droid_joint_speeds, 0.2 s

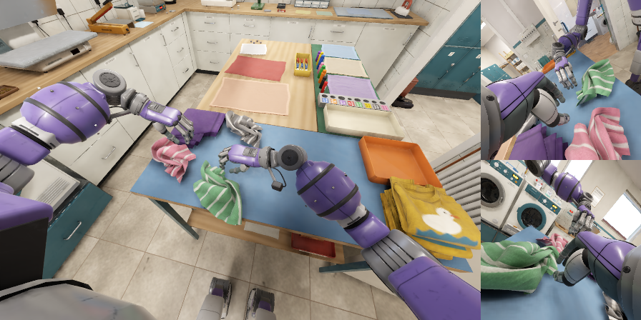R joints 48 20 -52 95 80 -46 -47, 411 121 42, 5 48 -88, 11 87 48, 18, tips 16 33 123, 21 64 124, 4 68 125, -12 68 122. L joints 56 62 -38 83 119 -79 -80, 442 284 113, 2 -26 -97, -8 96 -26, 25, tips 15 -27 124, 21 -67 126, 4 -67 125, -13 -68 122. Torso joints 496. Base. Camera 121 16 501, 58 13 -80, 21 -98 0

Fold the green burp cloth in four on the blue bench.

[-0.26, -0.09, 0.24, -0.33, 0.82, 0.05, -1.12, 0.73, -0.001, -0.038, 0.010, 0.000, 0.017, 0.006, 0.000, -0.001, 0.005, 0.000, 0.000, 0.000, 0.00, 0.00, 0.00, 0.00, 0.00, 0.00, 0.00, 0.74, 0.000, 0.000, 0.000, 0.000, 0.000, 0.000, 0.000, 0.000, 0.000, 0.000, 0.000, 0.000, 0.000, 0.000, 0.000, 0.00]
